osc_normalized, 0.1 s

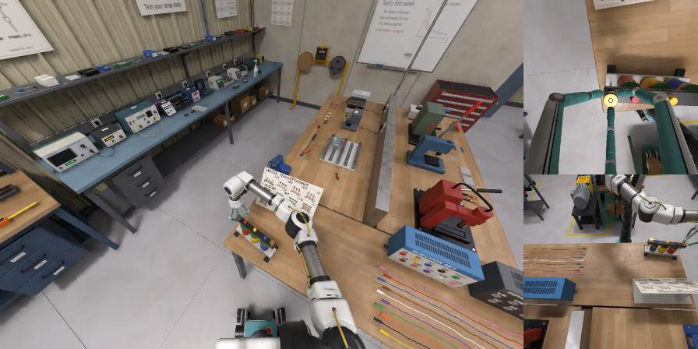R 607 128 175, 0 0 -100, -92 -39 0, 33, tips 0 -23 199, 20 11 199, -20 12 199. Base. Camera 59 -4 1136, 68 -1 -73, -2 -100 0

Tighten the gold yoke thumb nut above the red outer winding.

[0.000, 0.005, -0.001, 0.002, -0.002, 0.334, 0.62, 0.000, 0.000, 0.000, 0.000, 0.000, 0.000, 0.000, 0.000, 0.000, 0.000, 0.000, 0.000]
